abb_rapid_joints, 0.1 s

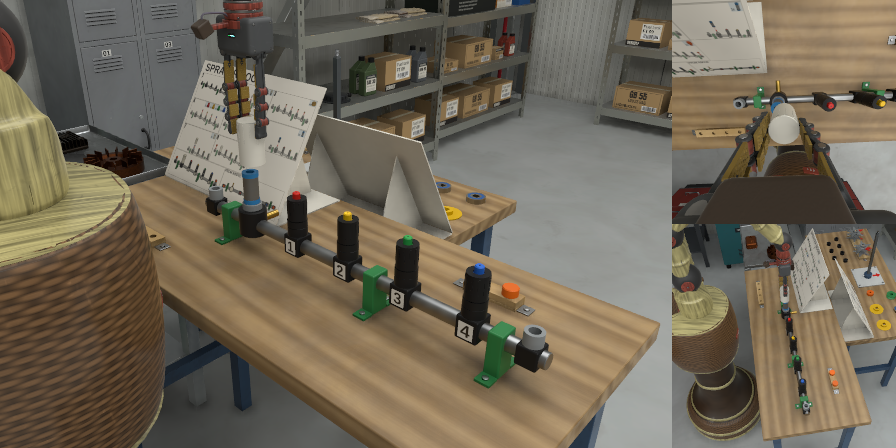R joints -20 -2 36 108 -1 38 8, 443 149 252, -1 -1 -100, 22 -98 1, 44. Torso joints 313. Base. Camera -4 -799 558, 50 75 -43, 83 -55 0
MoveAbsJ [-19.9,-2.2,35.7,108.5,-0.5,38.5,7.9], vmax, fine, tool0;
g_MoveTo 43.9;
Set_torso [313.0];
Set_base [0.0,0.0,0.0];

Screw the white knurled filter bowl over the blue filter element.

MoveAbsJ [-21.3,-1.1,36.1,107.7,0.4,37.5,8.5], vmax, fine, tool0;
g_MoveTo 34.7;
Set_base [0.0,-0.1,0.0];
